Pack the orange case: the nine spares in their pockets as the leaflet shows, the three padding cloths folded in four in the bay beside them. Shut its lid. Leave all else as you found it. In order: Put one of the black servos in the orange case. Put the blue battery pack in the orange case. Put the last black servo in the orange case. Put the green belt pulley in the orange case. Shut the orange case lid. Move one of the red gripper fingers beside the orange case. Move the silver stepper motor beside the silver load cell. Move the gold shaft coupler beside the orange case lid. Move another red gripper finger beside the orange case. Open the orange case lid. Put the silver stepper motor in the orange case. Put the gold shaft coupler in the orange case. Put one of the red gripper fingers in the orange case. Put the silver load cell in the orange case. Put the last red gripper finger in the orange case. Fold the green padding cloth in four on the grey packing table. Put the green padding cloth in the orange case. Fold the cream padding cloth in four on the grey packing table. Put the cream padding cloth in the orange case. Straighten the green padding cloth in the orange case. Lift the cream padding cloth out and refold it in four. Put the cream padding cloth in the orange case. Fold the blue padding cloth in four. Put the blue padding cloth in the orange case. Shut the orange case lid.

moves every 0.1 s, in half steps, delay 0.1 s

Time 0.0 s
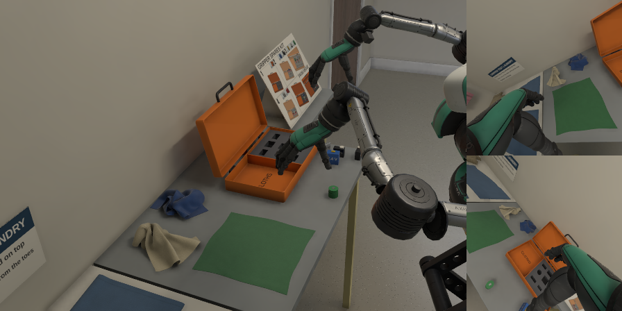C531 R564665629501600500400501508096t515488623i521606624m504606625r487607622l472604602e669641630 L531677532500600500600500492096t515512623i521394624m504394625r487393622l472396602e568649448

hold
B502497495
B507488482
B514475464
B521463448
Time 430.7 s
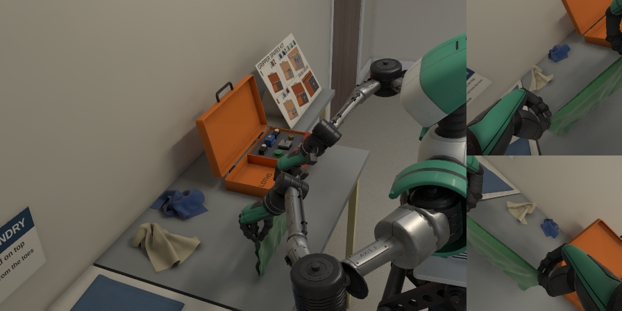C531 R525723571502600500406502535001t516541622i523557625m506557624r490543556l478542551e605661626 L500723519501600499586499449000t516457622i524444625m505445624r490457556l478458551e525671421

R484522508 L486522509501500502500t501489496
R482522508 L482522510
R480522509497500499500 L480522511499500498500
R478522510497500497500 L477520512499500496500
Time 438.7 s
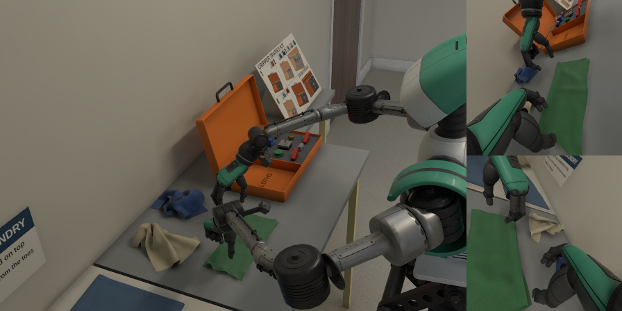C531 R483742584501600500408501460051t515514624i523580625m506580625r490540566l478539559e584676611 L478742534499600500528500404052t515487624i524420625m507420625r490460566l479461560e520678436

R505500477500464500500 L528500507502536499500
R504500475500464500500 L526500508500536500500
R502498476500464500500 L526500508499536498500
R504500475500464500500 L526500508499538498500
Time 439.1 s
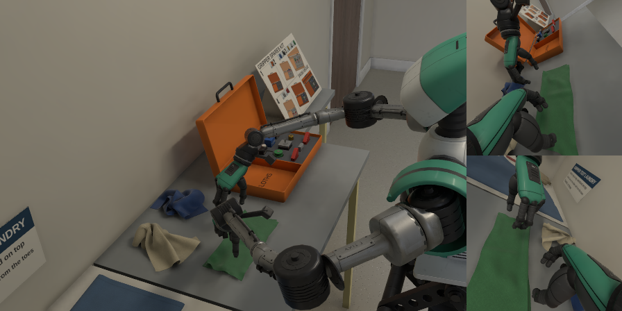C531 R484742580501600500422501438051t515514624i523580625m506580625r490540566l478539559e582679608 L484742535499600500503500400052t515487624i524420625m507420625r490460566l479461560e520680437

R505500477500464500500 L528498507500538500500
R504500475500464500500 L526498508500536500500
R500500470500468500500 L525502512500532500500
R497504465500472500500 L525504517500526500500
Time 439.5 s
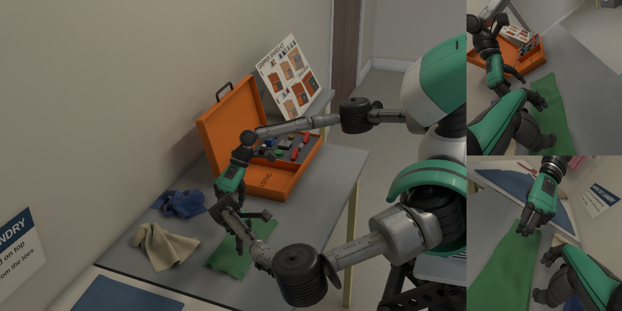C531 R484742575501600500440500420051t515514624i523580625m506581625r490540566l478539559e578681602 L489742537500600500477500403052t515487624i524420625m507420625r490460566l479461560e519682441

R490504457500480500500 L524508526500520500500
R485508450500486500500 L524510532502514499500
R482508447500490500500 L522514535501512497500e494504532
R482510449500490500500 L520516533500510500500
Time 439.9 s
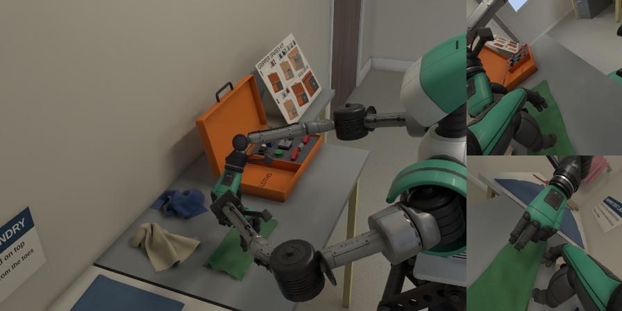C531 R482743566501600499453500412051t515514624i523580625m506581625r490540566l478539559e572681593 L494743542500600500462500407052t515487624i524420625m507420625r490460566l479461560e518684446

R484512461 L514518527500506500500
R491516474500496500500 L513520519500504500500
R495518487 L507522508
R500518494 L503524503
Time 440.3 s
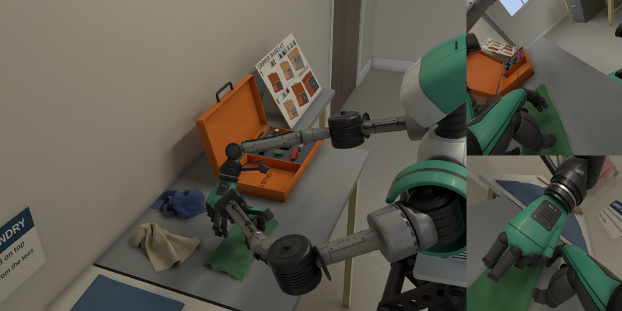C531 R479745558501600499457500409051t515514624i523580625m506581625r490540566l478539559e568682583 L497747547501600501458501409052t515487624i524420625m507420625r490460566l479461560e518685452

R500514500 L500520500
R500510500 L500512500
R498504501 L500504500
hold
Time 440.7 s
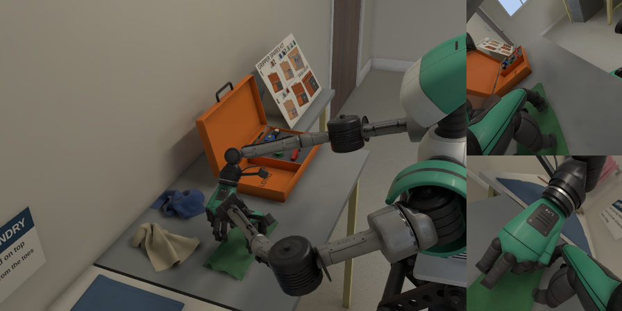C531 R479749557501600499458500409051t515514624i523580625m506581625r490540566l478539559e567683579 L498751547500600500457501410052t515487624i524420625m507420625r490460566l479461560e518687453

L500500500
hold
hold
R502498499 L502498499
R507498496 L508498497 B503500500
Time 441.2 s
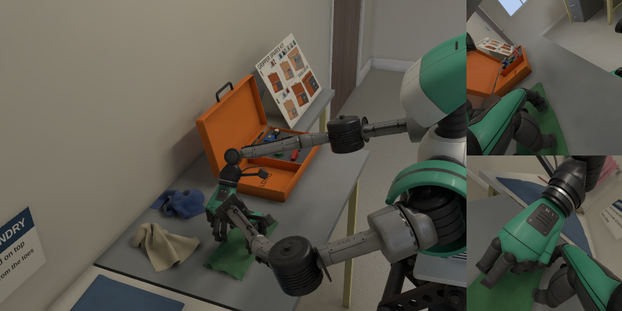C531 R479749558501600499458500409051t515514624i523580625m506581625r490540566l478539559e567682579 L498752547500600500457501410052t515487624i524420625m507420625r490460566l479461560e518687453

R513500494 L511500494 B506500500
R514502493e513502538 L514502491 B509500499
R518502492 L518502490 B511500499
R524498490 L523498488 B513500499
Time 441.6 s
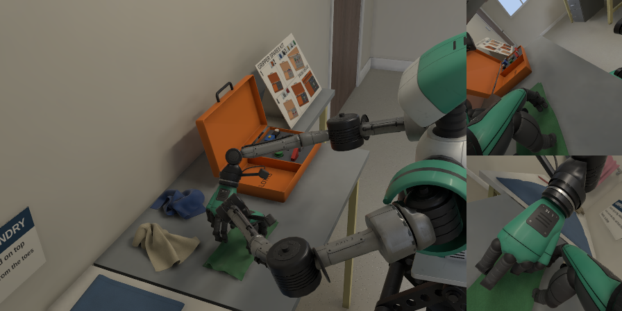C531 R479749557501600499458500409051t515514624i523580625m506581625r490540566l478539559e567683585 L498752547500600500457501410052t515487624i524420625m507420625r490460566l479461560e517687452

R527500486500498500500 L527500486 B515500499
R527500486 L526500485 B516500499
R526500485 L527500486 B516500499
R525500487 L525500487 B515500499
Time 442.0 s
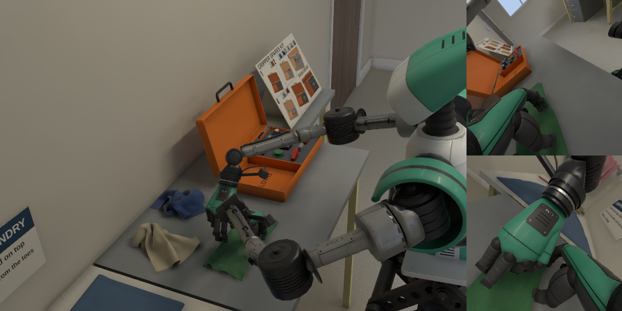C531 R479749557501600500458500409051t515514624i523580625m506581625r490540566l478539559e566684596 L498751547500600501457501410052t515487624i524420625m507420625r490460566l479461560e512687450

R525500487 L525498487 B514500499
R524498490 L523498488500498500500 B512500500
R518500492 L518500490 B509500500
R512498492 L512500492 B507500500
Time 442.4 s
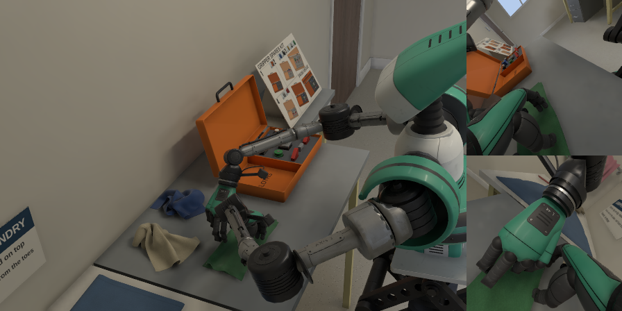C531 R479749558501600500458500409051t515514624i523580625m506581625r490540566l478539559e564685604 L497751548500600501457501410052t515487624i524420625m507420625r490460566l479461560e508687449

R507498495
L504498499
hold
hold
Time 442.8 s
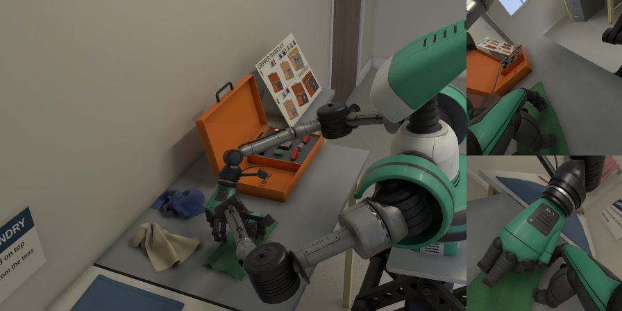C531 R479749558501600500458500409051t515514624i523580625m506581625r490540566l478539559e564685606 L497752547500600500458501409052t515487624i524420625m507420625r490460566l479461560e506687448

hold
hold
R500502500
R502504499 L500502500
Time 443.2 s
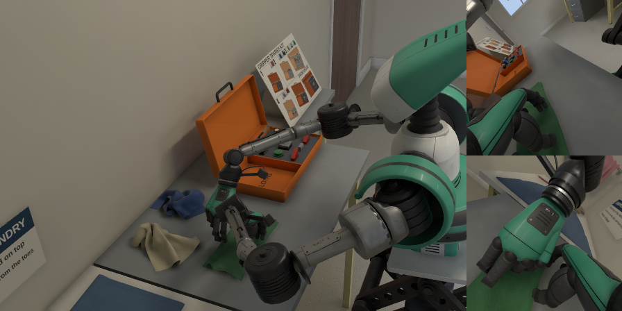C531 R479749558501600499458500409051t515514624i523580625m506581625r490540566l478539559e564685606 L497751547500600501457501409052t515487624i524420625m507420625r490460566l479461560e506687448

R502508499 L500504500
R502510499 L500504500
R502510499 L501504502
R502510499 L501506502
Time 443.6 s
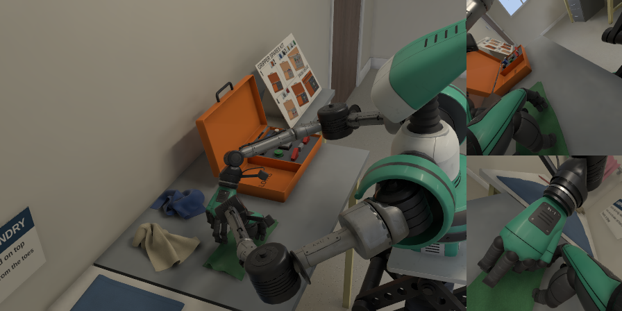C531 R479750557501600499458500409051t515514624i523580625m506581625r490540566l478539559e564686605 L497752547500600501457501410052t515487624i524420625m507420625r490460566l479461560e506687448

R503512501
R502512499 L500504500
R502510499 L500504500502500499500
R504510499 L500506500
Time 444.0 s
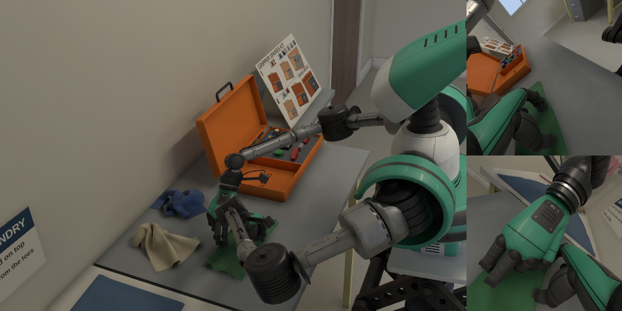C531 R480753557501600499458500409051t515514624i523580625m506581625r490540566l478539559e564687605 L497753548500600501457501410052t515487624i524420625m507420625r490460566l479461560e506687448

R502508499 L500504500
R502506499
hold
L500500500
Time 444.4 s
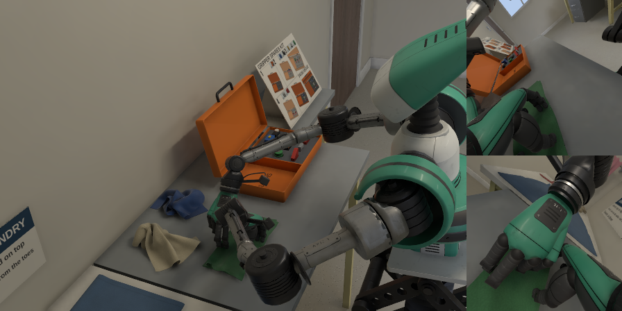C531 R480754557501600499458500409051t515514624i523580625m506580625r490540566l478539559e564688605 L497754548501600501457501409052t515487624i524420625m507420625r490460566l479461560e507688448

R500500500
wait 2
L500502500
R502502499 L500504500
R502506499 L500506500
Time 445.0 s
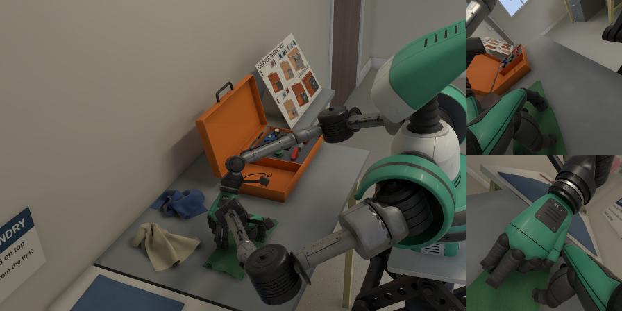C531 R480755557501600499458500409051t515514624i523580625m506580625r490540566l478539559e564688605 L497754548501600501457501410052t515487624i524420625m507420625r490460566l479461560e507688449

R500508500 L502506499
R498506501
R500506500 L500506500
R501506502
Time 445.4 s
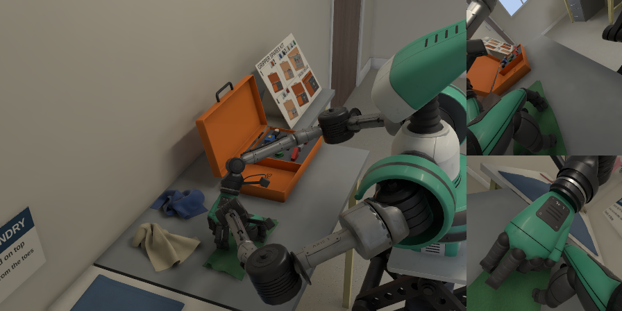C531 R480756557501600499458500409052t515513624i523580625m506580625r490540566l478539559e564688604 L497755548500600501458501409053t515487624i524420625m507420625r490460566l479461560e507688449

R501506502 Lt500499500
R500506500t501503500i500499500m500499500 L499506498t500497500i500501500m500501500
R499508498t501509499i500496500m500496499r500501499l501500499 L499506496t501490499i500504499m500504499r500500499l500500499
R499508496t501516498i500493500m500493499r500500497l501500497 L498506494t501483498i500507499m500507499r500500497l500500497
R499506496t501519497i500492499m500492498 L498506494t501481497i499509499m500508498
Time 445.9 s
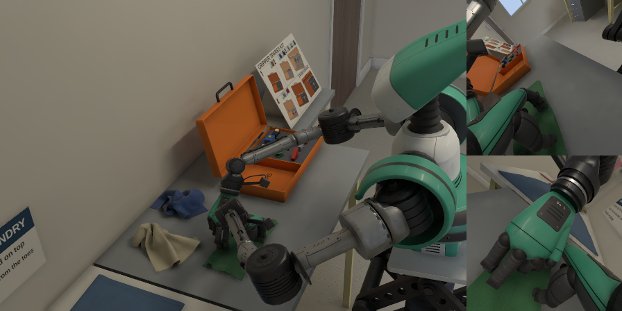C531 R480756557501600500458500409046t515517624i523578625m506578625r490540566l479539559e564688604 L497755547500600501457501409047t515484624i524422625m507422625r490460565l479461559e507688449

R499506496t501516497i499492499m500492499r500500497 L498506494t501484498i499508500m500508499r500500497l501500497
R497506497t501511498i499492499m500493499r500500497l501501498 L498506494t501489498i499508499m499507499r500500497l501499498
R497506497t500507499i500493500m500494500l501501498 L498504494t500493499i500507500m499506500l501499498
R499506496t500505500i500494500m500495500r500500497l501501498 L498506494t500495499i500506499m500505500r500500497l500500498
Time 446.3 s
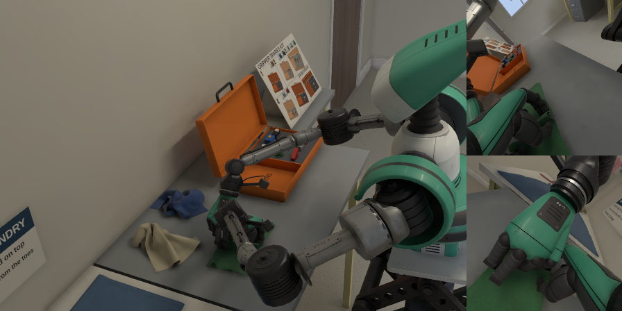C531 R479756556501600499458500409018t516535621i523569624m506569623r490540562l479540556e564689603 L497755547501600501457502410019t516465621i523431624m506431623r490460561l479460556e507688448

R499506496t500505499i500495499m500495499r500501497l500500498 L497506492t500495499i500506499m500505499l500500498
R499508496t500503500i500496500m500496500l500500498 L497506492t500497500i500504500m500504500r500499497l500500498
R499506496t500504499i500496500m500496500r500501497l500500498 L497506492t500495499i500504500m500504500l500499498
R499506496l500501498 L497506492i500504500m500503500r500499498l500499498
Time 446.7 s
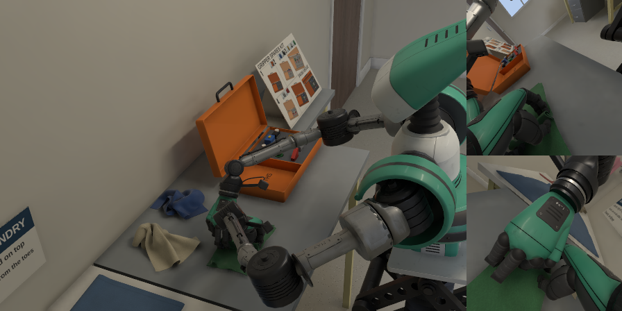C531 R479756555501600499458499409009t516539621i523563624m506564623r490541559l479540553e563689602 L496755546501600502457502410009t516461621i523437624m506437623r490459558l479460553e507688447

R499508496t500506498i500496499m500495499r500501498 L497506492t501495499i500505499m500505499
R497508497l500501499 L495508493r499499499l500499499
R497508497t500506498r500501499l500501499 L495506493t501495499i500504500l500499499
R499506496t500507498i500497500m499497499r500501499 L495506491t501495499i499504500m500503500
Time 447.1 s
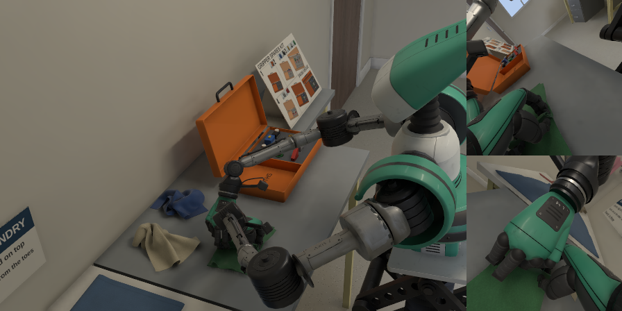C531 R478757554501600499458500409005t516540621i523560623m506560623r490542557l478541551e563689601 L496755545501600502457502410004t516458621i523440623m506440623r490458557l478459552e507688447

R499506496 Li499505499m500504499r500499499
R498506494m500497499r499501499 L497508492t501494498m500505499
R498508494t500507498i499497499m500496499 L497508492i500506499r500499499
R498508494 L497508491
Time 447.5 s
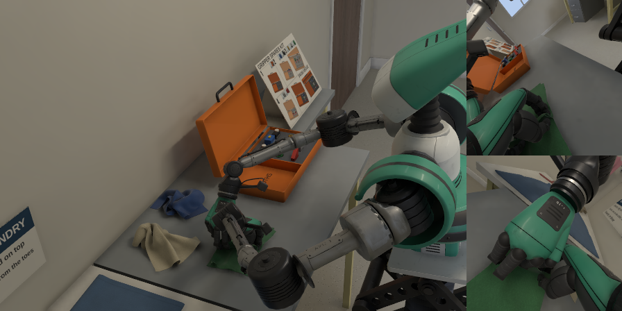C531 R478756553501600499458500409003t517541621i523558623m506559623r490543556l478542551e562689601 L495755544501600502457502410002t515458621i523441624m506441623r490458556l478458551e507688446

R496508495 L497506491t501493498m500505499
R496506495t500507498i500497500 L497508491t501492498
R496508495 L495508493i499505498m500506498
Ri500496499m500496499 Lt501491497i499506498
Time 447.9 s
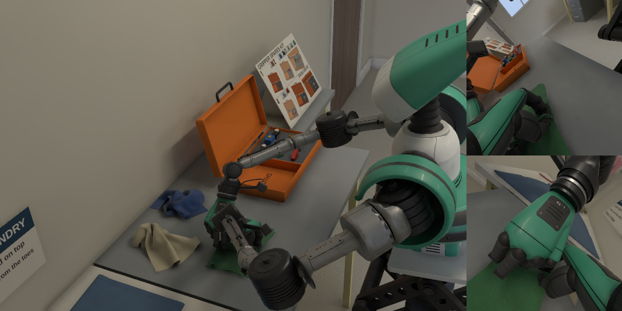C531 R478756552501600499458500409002t517542621i523558624m506559623r489543556l478542551e562689600 L495755543501600502457502410002t515458622i524442625m506441624r490457556l478458551e508688445

R500508500t500508497
Ri499496499 L499508496
Rm500496499
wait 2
Ri500495499
R499506503 L499506496
R501502502t500509497m500496498 L499502496
R501496502 L499498496
R501488502m500495498 L497492497m499506498
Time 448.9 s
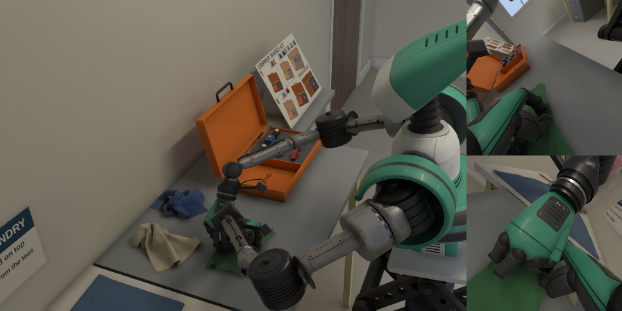C531 R477756552501600499458500409001t517541622i523557624m506558624r489543556l478542551e562689600 L495755543501600502457502410001t515458622i524442625m507441624r490457556l478458551e508688445

R499478504t500509497 L498482501
R500470506i499495498 L498472505i499506498m499506498
R500462511t500509497 L499462509
R498454513i499494498 L498454513498502501500
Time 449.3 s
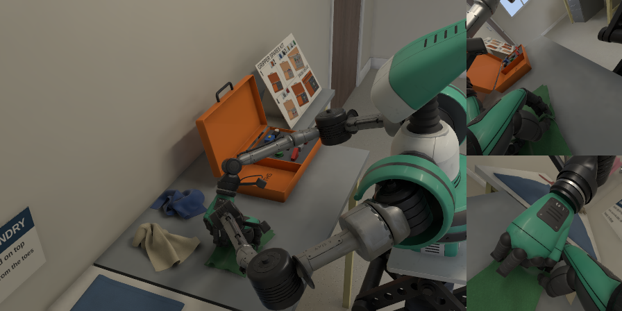C531 R477753553501600500458500409000t517542622i523558624m507557623r489543556l478542551e562687601 L494752543501600501457501410001t515458622i524442624m506442624r490457556l478458551e507687445

R497450516501500497500 L498450518t502490497
R496450518t500509497m499495499 L496450518
R495450517 L496450518i499506498
R497450516e500472513 L498448518498500501500i499507498m500506497
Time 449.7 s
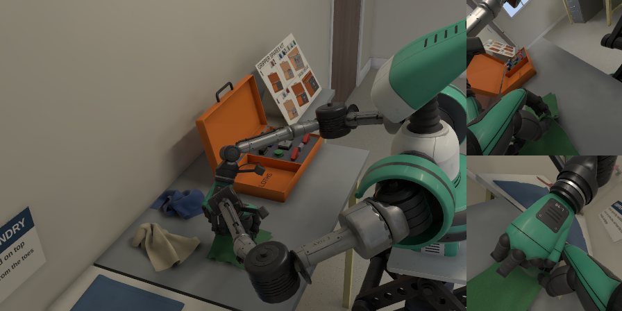C531 R477743556502600500458501409000t517543622i524558625m507557624r489543556l478542551e562683604 L494742546500600501457501410000t515458622i524442625m506442624r490457556l478458551e506684447

R497450516t500510496i499493498m500495498 L498448518m500507497
R496450518 L496450518t501490496e490476518
R495454521 L492454520e490476520
R493454522 L493456522t501489496i498507498
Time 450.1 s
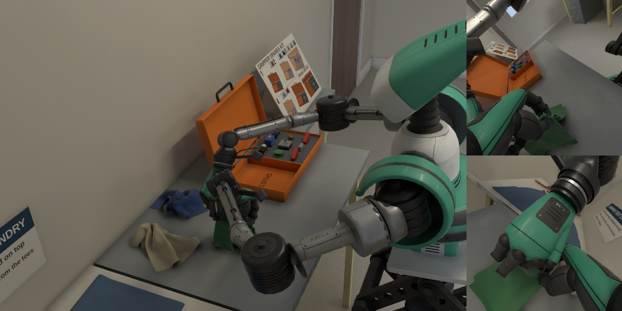C531 R476733559502600500458501409000t517543622i524558625m506556624r489543556l478542551e562678606 L493732550500600500457500410000t516458622i524443625m506443624r490457556l478458551e504680450

R491458524t500511496 L491458522
R489458523 L490460525
R490460525502500499500m499495498 L490462525i499508497m500507497
R490460525i498492498 L490460527
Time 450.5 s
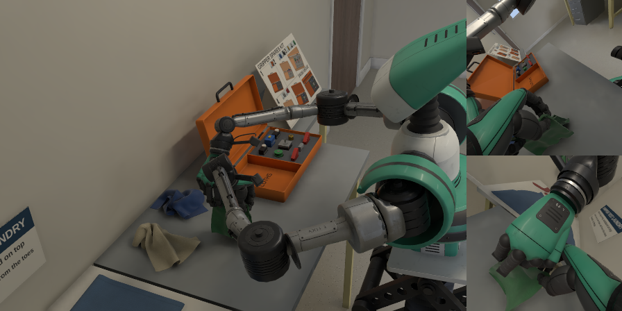C531 R474724564502600500458501409000t517543622i524558625m506556624r489543556l478542551e561674606 L491723554500600500457500410000t515458623i523443625m506443624r490457556l478458551e502677454

R490460525 L490460525
R491464522m500494497 L491464524
R493472517i499492497 L493474517498500501500
R495480510t500512496 L496482512
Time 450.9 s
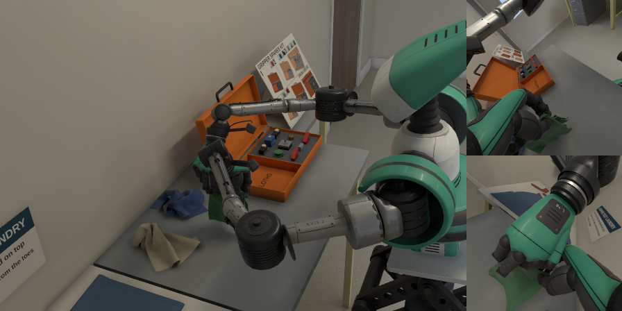C531 R472717569502600500458501409000t516542623i523557625m506556624r489543556l478542551e560670605 L489716559500600500457500410000t515458623i524443625m507443625r490457556l478458551e501674460

R498492505 L498490505
Rt500512495
Rt500512495m500494497
hold
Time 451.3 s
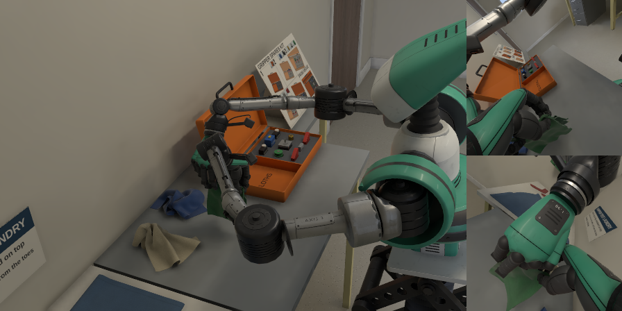C531 R471714571502600500458501409000t517543623i524557625m506556624r489543556l478542551e560669604 L488713561500600499457499410000t515458623i524443625m507443625r490457556l478458551e501673462

hold
B500498500
B500489500
B500476500
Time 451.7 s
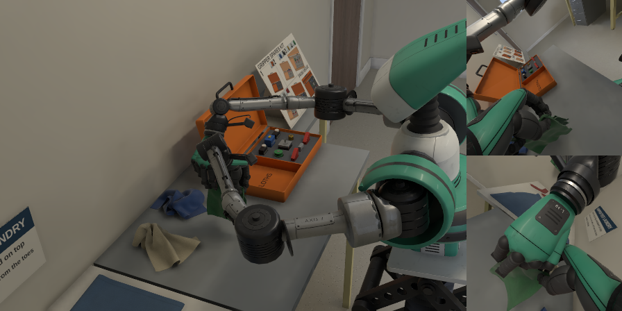C531 R471714571502600501458501409000t517543623i524557625m507556624r489543556l478542551e560669605 L488713561500600499457499410000t515458623i524443625m507443625r490457556l478458551e501673463

B500463501
B500453501
B500444500
B500440500
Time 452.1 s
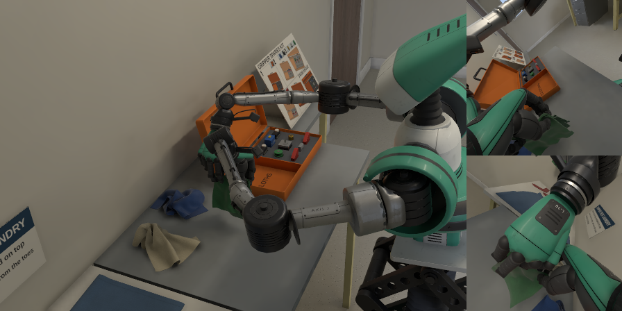C531 R477714582502600501458502409000t517543623i524557625m507556624r489543556l478542551e565669616 L494713572500600499457500410000t515458623i524443625m507443625r490457556l478458551e507673474

B500439501
B500443501
B500448501
B501458500
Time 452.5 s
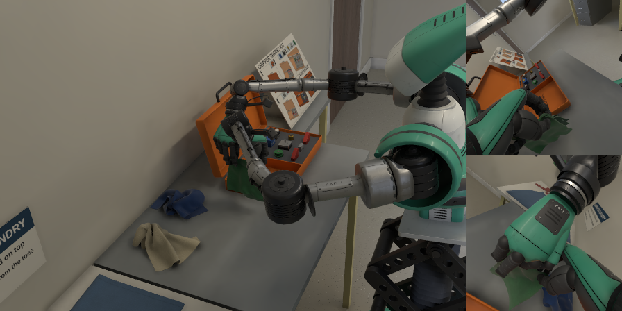C531 R487714604502600500458501409000t517543623i524557625m507556624r489543556l478542551e575669638 L504713594500600499457499410000t515458623i524443625m507443625r490457556l478458551e517673496

B501469500
B500483500
hold
hold
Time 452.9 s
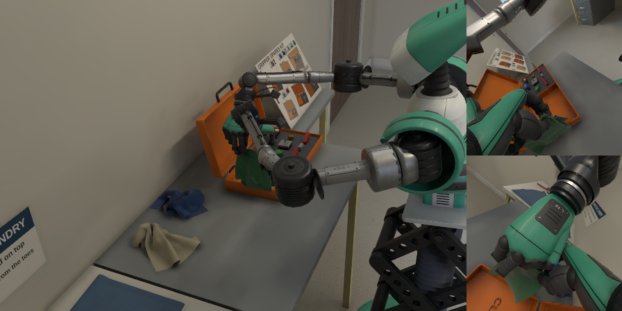C531 R493714617502600500458501409000t517543623i524557625m507556624r489543556l478542551e581669650 L510714607500600499457499410000t515458623i524443625m507443625r490457556l478458551e523673508

hold
hold
hold
hold
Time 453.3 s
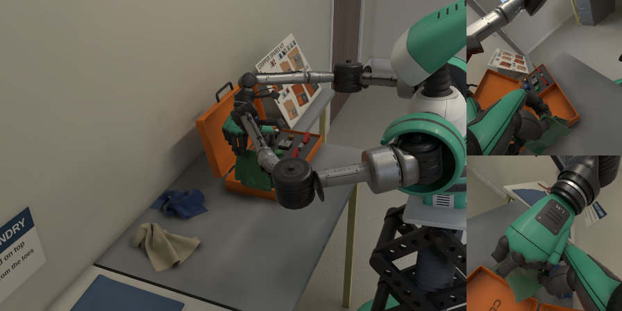C531 R493714615502600501458502409000t517543623i524557625m507556624r489543556l478542551e581669650 L510713606500600499457499410000t515458623i524443625m507443625r490457556l478458551e523673508

hold
hold
hold
R498500494 L498500494
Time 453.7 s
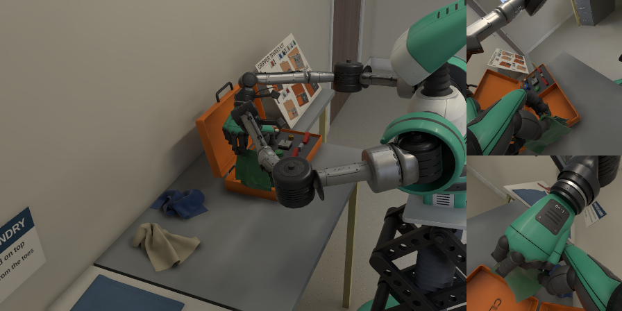C531 R493714616502600501458501409000t517543623i524557625m507556624r489543556l478542551e581669650 L510713606500600499457499410000t515458623i524443625m507443625r490457556l478458551e523673508

R496500489 L494500489
R490500478 L488500479
R486502471 L486502471
R484504465498500501500 L483504468502500499500
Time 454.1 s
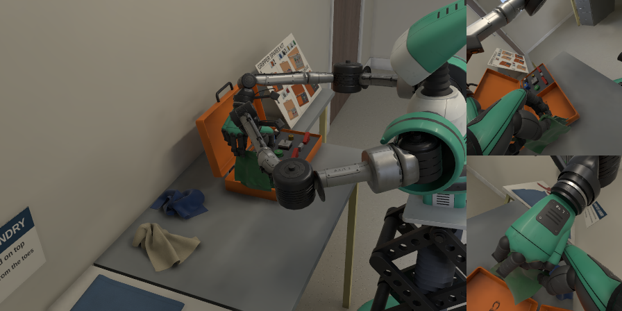C531 R492714614502600501458501409000t517543623i524557625m507556624r489543556l478542551e580669648 L509714604500600499457499410000t515458623i524443625m507443625r490457556l478458551e523673506

R485508469 L483508470
R490514478 L488514479
R494520487 L496522489
R497526499 L499526498
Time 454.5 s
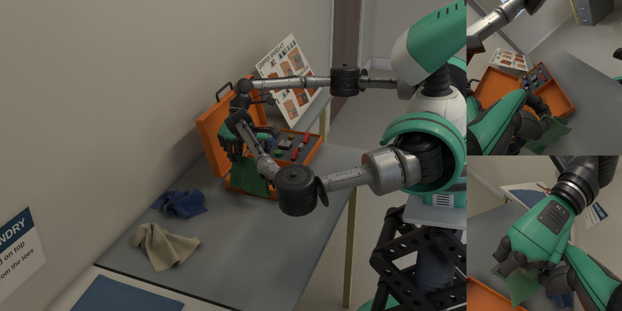C531 R489716607502600500458501409000t517543623i524557625m507556624r489543556l478542551e577670643 L505715598500600500457500410000t515458623i524443625m507443625r490457556l478458551e524675502

R502528506501500502500 L501528504
R506524513 L506524513
R511518519 L511518519
R514512527 L514512529
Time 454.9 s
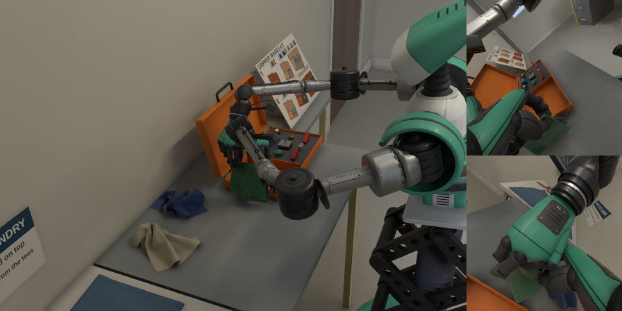C531 R489721608501600500458501409000t517543623i524557625m507556624r489543556l478542551e578672643 L506721599500600500457500410000t515458623i524443625m507443625r490457556l478458551e524677502

R516508533 L515508531
R516506535 L516506535e498496524
R516508535 L516508533
R516508533 L516506533
